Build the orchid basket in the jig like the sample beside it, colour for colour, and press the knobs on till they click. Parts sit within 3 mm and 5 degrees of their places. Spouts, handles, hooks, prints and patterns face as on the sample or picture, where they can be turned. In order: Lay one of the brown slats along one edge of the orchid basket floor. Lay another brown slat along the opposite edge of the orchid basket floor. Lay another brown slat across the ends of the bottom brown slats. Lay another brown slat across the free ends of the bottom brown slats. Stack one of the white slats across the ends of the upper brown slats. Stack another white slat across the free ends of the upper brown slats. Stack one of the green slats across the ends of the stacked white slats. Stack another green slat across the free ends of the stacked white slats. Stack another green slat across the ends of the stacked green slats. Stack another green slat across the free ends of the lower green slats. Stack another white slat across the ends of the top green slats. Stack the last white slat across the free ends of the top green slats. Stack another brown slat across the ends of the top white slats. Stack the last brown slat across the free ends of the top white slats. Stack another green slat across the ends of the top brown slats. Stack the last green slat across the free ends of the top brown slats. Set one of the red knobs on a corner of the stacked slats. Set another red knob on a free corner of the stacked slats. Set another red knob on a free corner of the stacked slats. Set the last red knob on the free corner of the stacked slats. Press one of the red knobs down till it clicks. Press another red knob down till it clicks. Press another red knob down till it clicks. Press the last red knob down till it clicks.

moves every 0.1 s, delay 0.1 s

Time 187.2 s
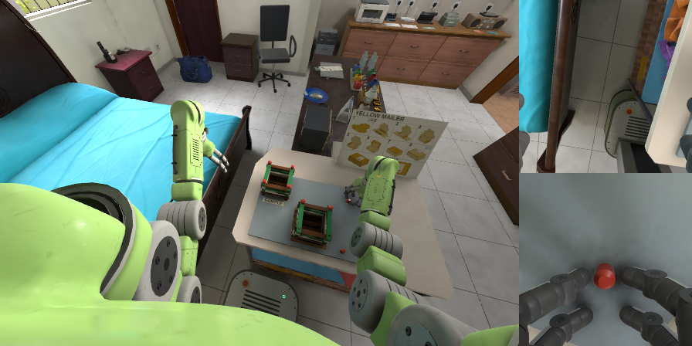C555 R612690343500600500474500597017t519484646i518517647m482517646r482483646e575623274 L446643360500600500599500489126t518574647i518426647m482426647r482574647e451604286

Rt500505500i500495500m500496500r500504500
Rt499500500i500499500m500496500r500504500
Rt500501499i500498499m500499500r500500501
R500499499t500507497i500490496m500493497r500506497
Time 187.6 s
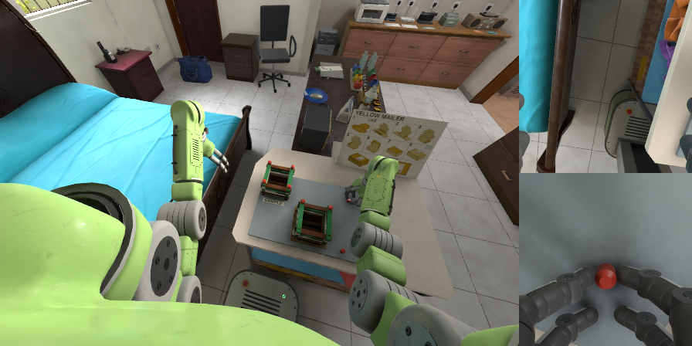C555 R612689343500600500474500597015t518485647i518516647m482513646r482487646e575623275 L446643360500600500599500489126t518574647i518426647m482426647r482574647e451604286

Rt500512495i500483493m500487494r500513494
R500496499t500515494i500479491m500483492r500517492
R499486498m500488495
R497476497
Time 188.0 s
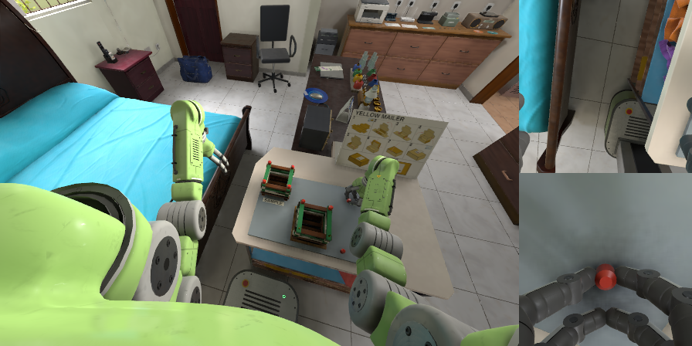C555 R612687342500600500474499597010t518488646i518514646m482506643r482494643e575622274 L446643360500600500599500489126t518574647i518426647m482426647r482574647e451604286

R492465491
R486459484
R478461477499494500500
R472467471499488500500
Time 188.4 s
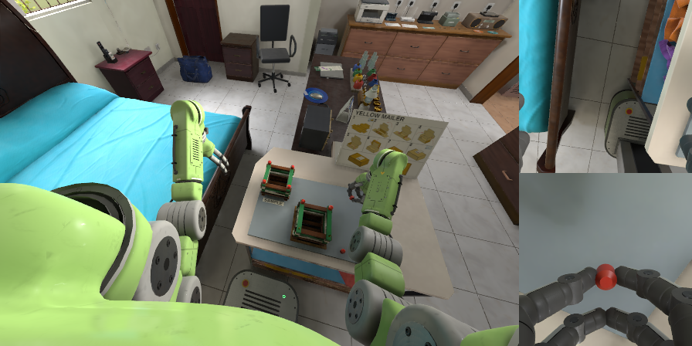C555 R606671336500600501471499596010t518488646i518514646m482506643r482494643e570622268 L446643360500600500599500489126t518574647i518426647m482426647r482574647e451604286

R468473467499484500500
R466478465499482501500
R465482464499482501500
R464484464499482501500
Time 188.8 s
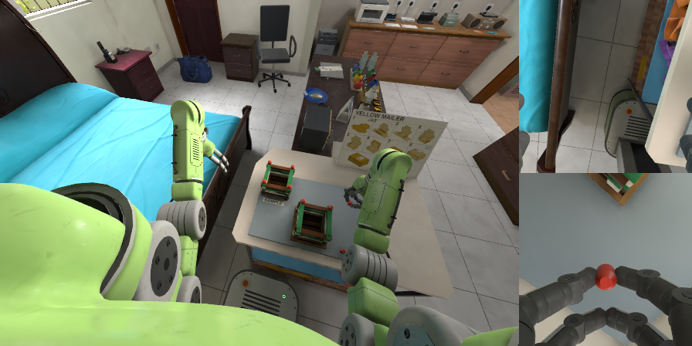C555 R594662324500600501451499587010t518488646i518514646m482506643r482494643e561622254 L446643360500600500599500489126t518574647i518426647m482426647r482574647e452604287

R464486463498482500500
R464488463498482500500
R465492463499483501500
R467498466499484501500
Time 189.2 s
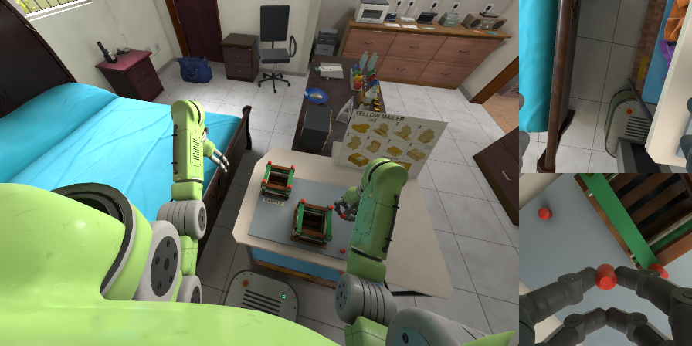C555 R576656307500600501428499569010t518488646i518514646m482506643r482494643e552619238 L446643360500600500599500489126t518574647i518426647m482426647r482574647e452604287

R476506475499487501500e490496471
R486512485499491500500e494500482
R494510493499495500500e498503493
R499505497499498501500e500502499
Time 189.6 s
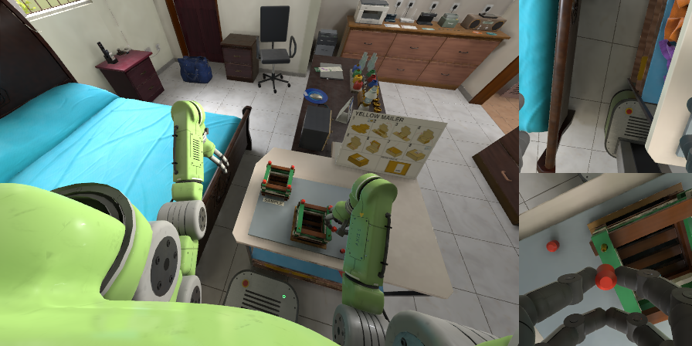C555 R569659300500600501419500559010t518488646i518514646m482506643r482494643e549620229 L446644360500600500599500489126t518574647i518426647m482426647r482574647e452605287

Re500499501
hold
hold
R498501496
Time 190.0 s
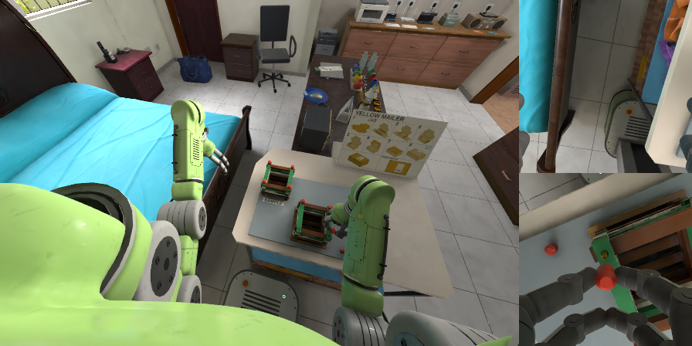C555 R569659300500600500418500558010t518488646i518514646m482506643r482494643e549619229 L446643360500600500599500489126t518574647i518426647m482426647r482574647e452605287

R497502494
R497503494
R497505494
R498507496i499479491
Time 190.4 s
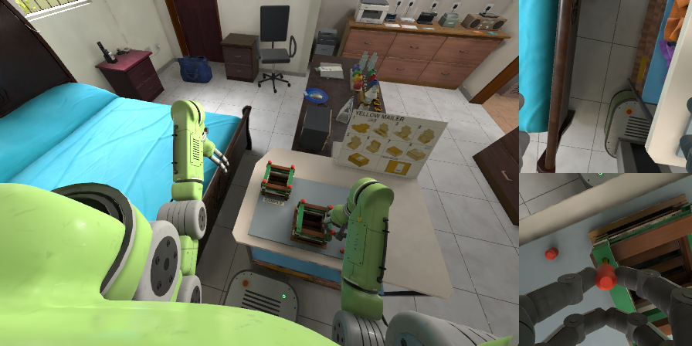C555 R568661298500600500418500558010t518488646i518514646m482506643r482494643e548621227 L446643360500600500599500489126t518574647i518426647m482426647r482574647e452605287

R500507498
R500507499
R500507499
R500504499i499480491
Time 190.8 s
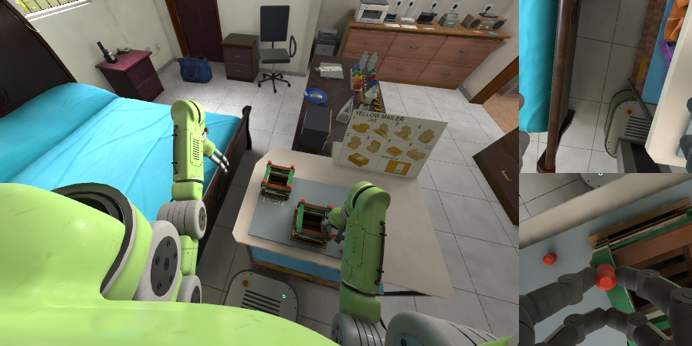C555 R567664298499600500418500558010t518487646i518514646m482506643r482494643e548623226 L446643360500600500599500489126t518574647i518426647m482426647r482574647e452605287

R500502499
Ri499480491
Ri499480491
Ri499480491
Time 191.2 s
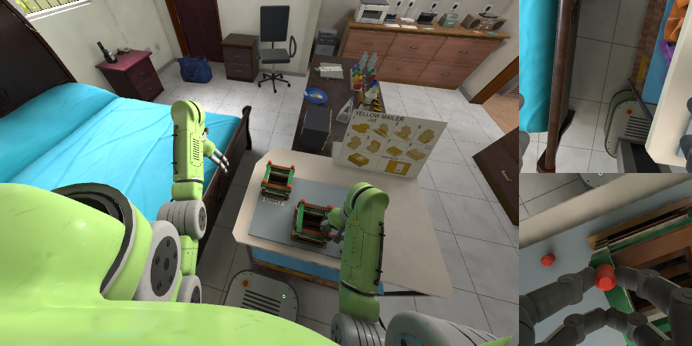C555 R567664298499600500418499558010t518487646i518513646m482506643r482494643e548623226 L446643360500600500599500489126t518574647i518426647m482426647r482574647e452605287

Ri499480491
Ri499480491e500506501
Rt500510496i499486495m500493497r500507497
R500501499t500503499i500496499m500498499r500502499
Rt500499500i500501500m500501500r500499500
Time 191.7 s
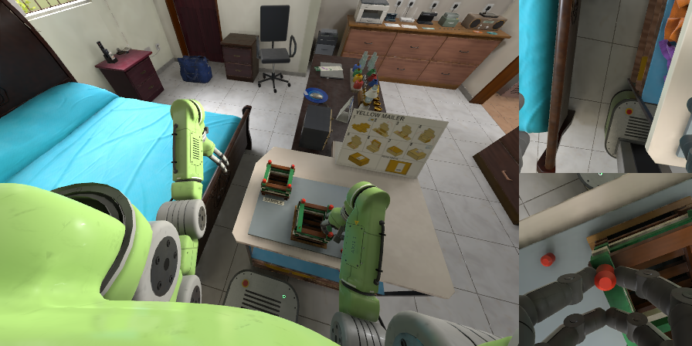C555 R567663298499600500418499558011t518487646i518514646m482506643r482494643e549623227 L446642360500600500599500489126t518574647i518426647m482426647r482574647e452604287

R500501498t500499500i500501500m500501500r500499500
R500500498t500498500i500502500m500502500r500498500
Rt500498500i500502500m500502500r500498500
Rt500494500i500505500m500508501r500493501
